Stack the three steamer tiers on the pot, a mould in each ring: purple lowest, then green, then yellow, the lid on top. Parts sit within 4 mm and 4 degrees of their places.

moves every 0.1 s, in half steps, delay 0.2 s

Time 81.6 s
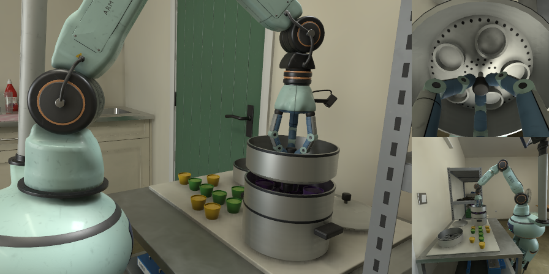C510 R548534424500600500471500404017t500484645i515509646m486509646e475425414

R500506500
R498516501
R498518501
R498516501
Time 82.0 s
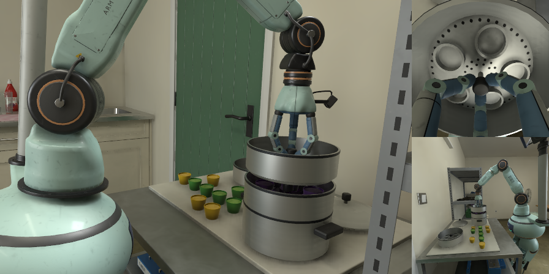C510 R548535424500600500471500404017t500484645i515509646m486509646e476425414

R500516500
R500514500
R500512500
R500508500
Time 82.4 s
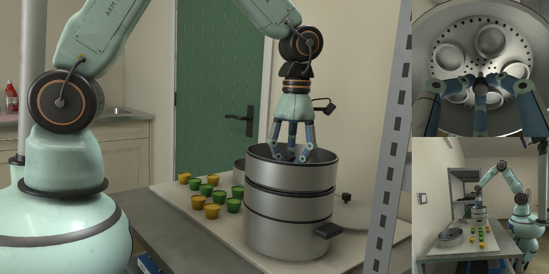C510 R548539424500600500471500404017t500484645i515509646m486509646e478426415

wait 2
R500502500t500509495i487493493m513493493
Rt500501500i499500500m501500500
R500498500t500498500i502501500m498501500
R500494500t500496500i503502500m497502500
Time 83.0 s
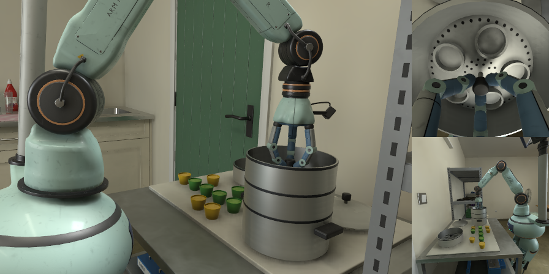C510 R548540424500600500471500404019t500483646i515509646m485509646e479426415

R498486501t500489500i509505500m491505500
R494476506500498500500t500477500i520511500m479512500
R486464519500494500500t500480500i517510500m482510500
R477454531500488500500t500488500i512507500m488507500
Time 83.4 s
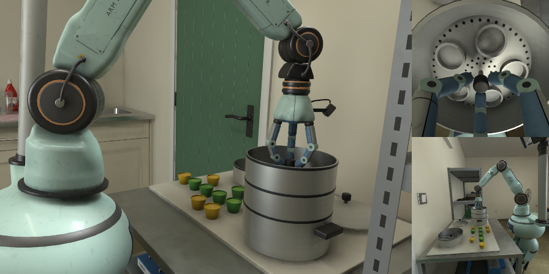C510 R548537424500600500472500404039t500472646i524514646m477514646e477425415

R463458550500480500500m496502500
R451466567500474500500
R444480579501470502500
R438492585501466502500
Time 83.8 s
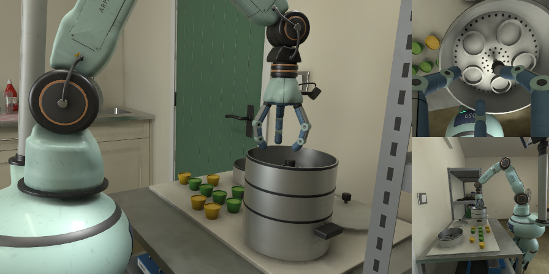C510 R540528435501600500485500401065t500460646i535520646m465520646e467421416

R440508584501466502500
R443524577501468502500t500499500
R445540574501470502500
R447554572501472502500
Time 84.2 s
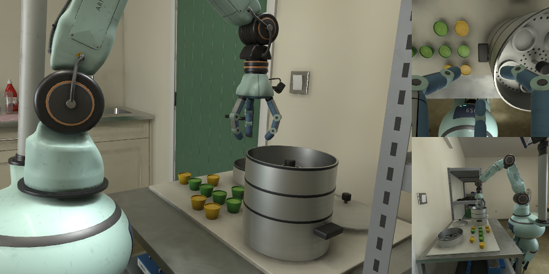C510 R526529453500600499511499401065t500459646i536520646m465520646e462420420

R450562570501474502500
R452566569502474499500
R451566567502472499500
R450566566501472502500
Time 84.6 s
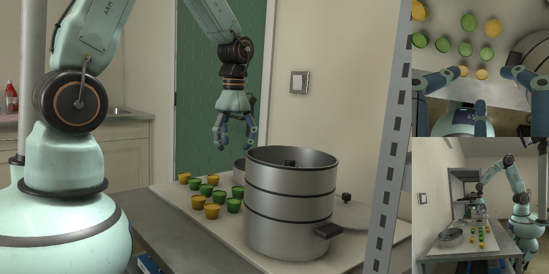C510 R515543469500600499531499405066t500459646i536520646m465520646e464422428

R451566567501474502500
R451566567503474501500
R451564567503474501500
R450564566503474501500
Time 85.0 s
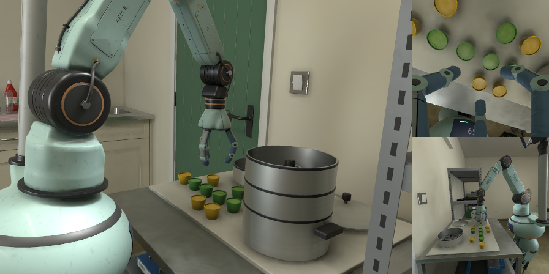C510 R504557483500600499550499414066t500459646i536520646m465520646e468428441

R457558559503476501500
R463550550500480500500
R473536536500486500500
R484522522503490501500
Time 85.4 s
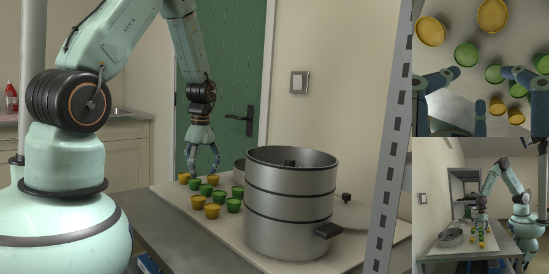C510 R494570496500600499565499424066t500459646i536520646m465520646e469436454

R494508509
R498502501
hold
hold
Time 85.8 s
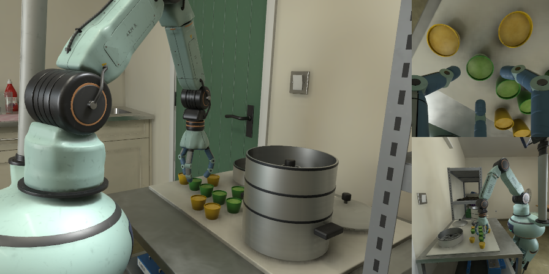C510 R492573499500600500568500427066t500459646i536521646m465520646e469439457

R500516500
R498532501
R499532503
R500524500
R499514498
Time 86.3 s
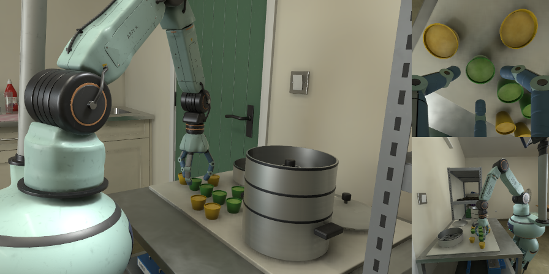C510 R492577500500600500568500427066t500459646i536521646m465520646e471442459

hold
hold
Rt500505501i497498501
Ri498499501
Rt500505500i498499501
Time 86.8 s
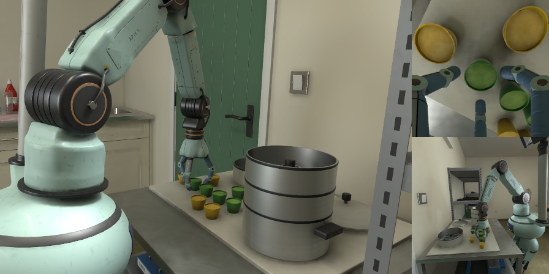C510 R492580500500600500568500427066t500459646i536520646m465520646e471443460

Rt500504500i497499501
Ri497498501
Ri497498500
Ri496497500
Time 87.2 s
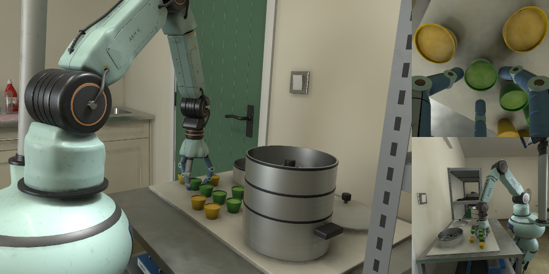C510 R492580500500600500568500427060t500465647i533519648m465520646e471443460

Ri496497500
Ri496498500
Ri496498500
Ri495497499
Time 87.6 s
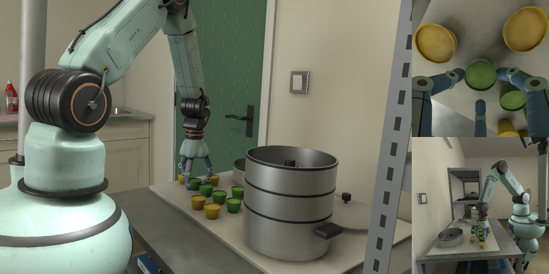C510 R492580500500600500568500427056t500466647i529516648m465520646e471443460

Ri495497499
R500498500t500501499
R502488499500502500500t500502499
R504474495500504500500t500504498
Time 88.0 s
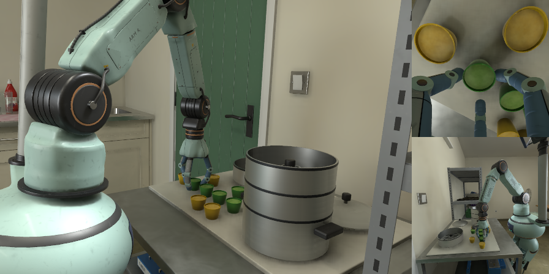C510 R492580500500600500568500427054t500465647i526516648m465520646e471443460

R511454484500510500500
R518436472500520500500
R527424457500532500500
R535420444498540501500
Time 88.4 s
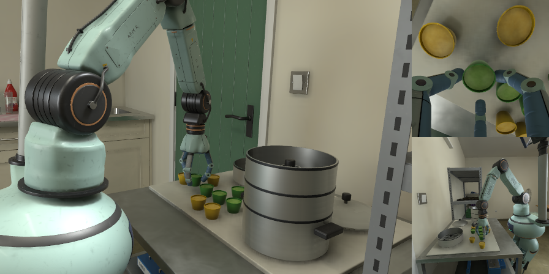C510 R493572497500600500564500423054t500466646i525516648m465520646e469436453

R540424433498548501500
R544430429497552499500
R547430425499554498500
R547432425499554498500
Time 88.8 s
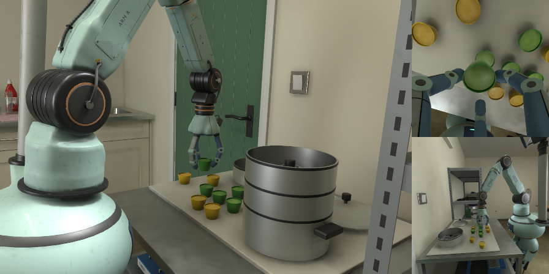C510 R501555484500600500535501406053t500466646i525516648m465520646e465426438

R547432425498554501500
R548432426498554501500
R548430426497556499500
R548430424497556499500
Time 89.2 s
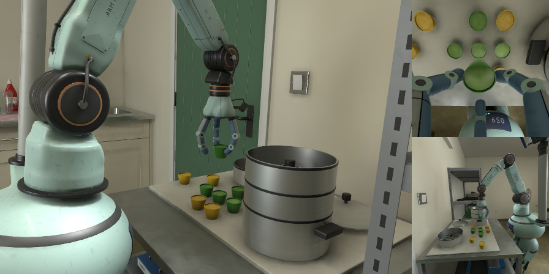C510 R512540467500600501495501400053t500466646i525516648m465520646e460420424

R550436423499556498500
R552446421497558499500
R548470424497556499500
R545498430497550499500
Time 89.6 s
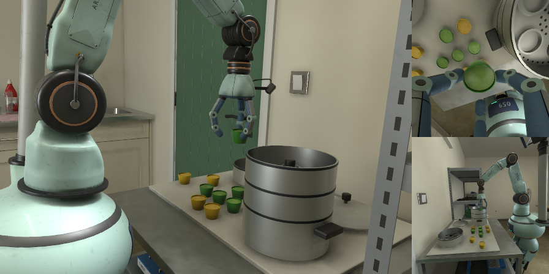C510 R522525450500600501453501412053t500466646i525516648m465520646e456417416

R537524443498540501500
R526542459500530500500
R515542476499518498500
R507530488499508498500
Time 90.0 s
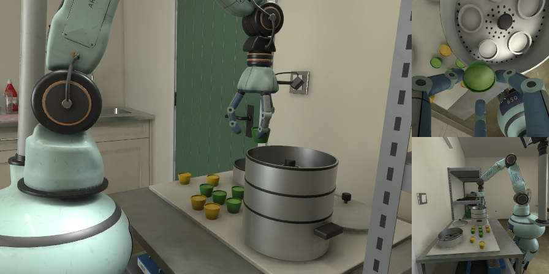C510 R531526436499600500426500433053t500466646i525516648m465520646e461419415

R502514496
R500504500
hold
hold
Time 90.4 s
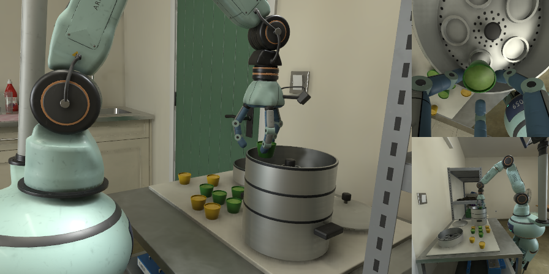C510 R533532434500600500422500437053t500466646i525516648m465520646e464420416

R500518500
R501536497
R502540499
R502534499
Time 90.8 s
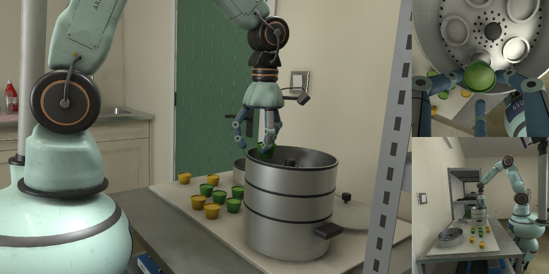C510 R532535434500600500422500437053t500466646i525516648m465520646e466421416

R500528500
R500518500
R497510499
hold
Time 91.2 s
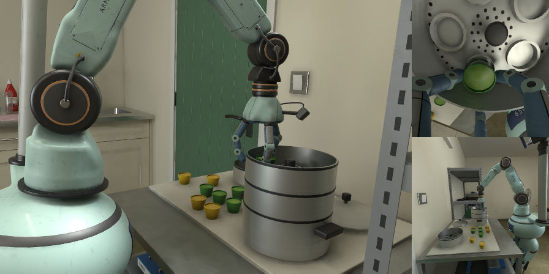C510 R533542434500600500422500437053t500466646i525516648m465520646e470422417

R500500500
hold
Rt500500501i498498500
Ri499499500
R500498500t500499500i501500500m499501500
R500496500t500497499i503502500m497502500
R500492500t500495499i505503499m495503500
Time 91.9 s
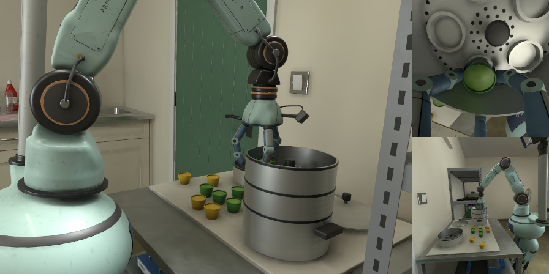C510 R533542434500600500422500437054t500465647i525516648m465520646e470422417

R500484500t500494500i511505499m498501500
R499474503500498500500t500497501i509504499m502499500
R493456512500492500500t500498501i506502499m503498500
R487440520500484500500
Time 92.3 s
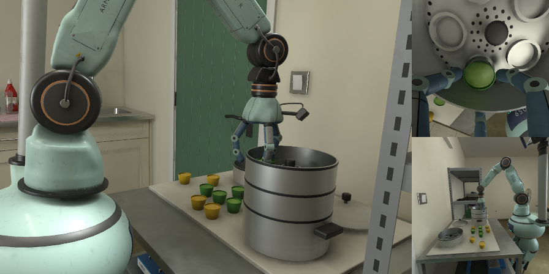C510 R533540434500600500422500437065t500460646i532520647m462522646e467421417

R478442536498472501500
R470458553498462501500
R461486568500452500500
R455516574501446502500
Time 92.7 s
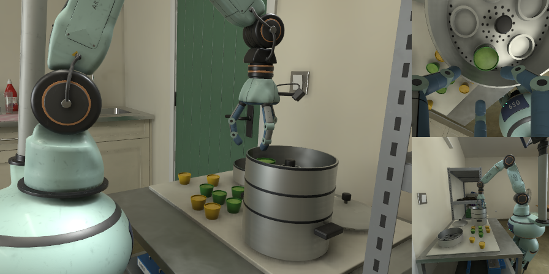C510 R529528440500600499433500425066t500459647i535521646m464521646e459418416

R454544573501444502500
R457562570501446502500
R461574565501450502500
R462582563503454501500
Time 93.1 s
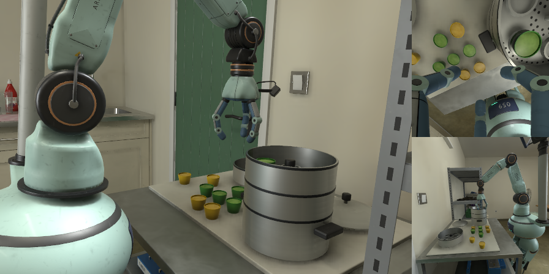C510 R519533456500600499468499405066t500459647i535521646m464521646e460419422

R462582560503454501500
R462582560501454502500
R462582560500456500500
R461584561502454499500
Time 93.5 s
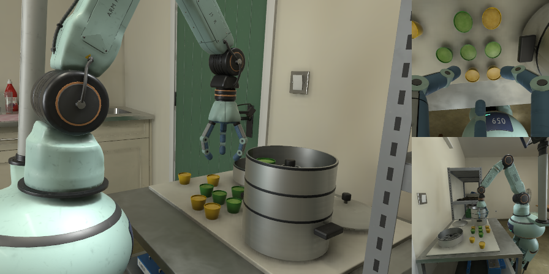C510 R511551470500600499504499400066t500459647i535521646m464521646e467425433

R465574553503458501500
R472560545503466501500
R480542532503476501500
R489528519500486500500
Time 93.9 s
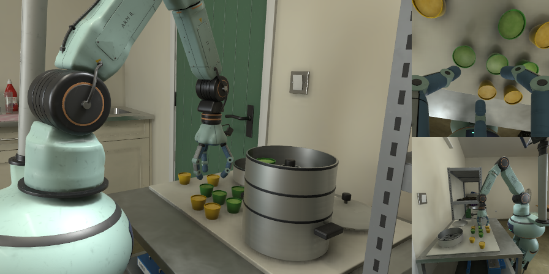C510 R503568482500600499536499407066t500459647i535521646m464521646e473434447

R494514509500494500500
hold
hold
hold
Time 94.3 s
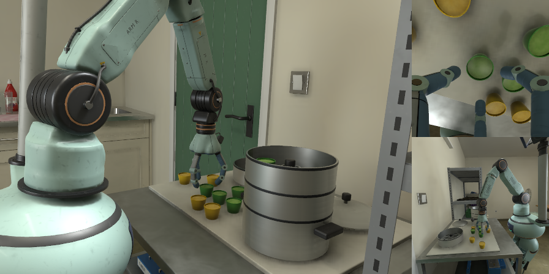C510 R500573486500600499545499411066t500459647i535521646m464521646e473436450

R502514499
R502530499
R502532499
R500524500
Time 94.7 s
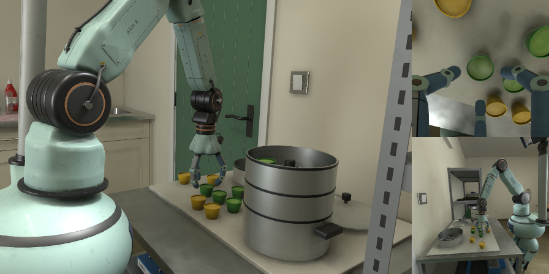C510 R500575486500600499545499411066t500459647i535521646m464521646e475438452

R500512500
R500504500
hold
hold
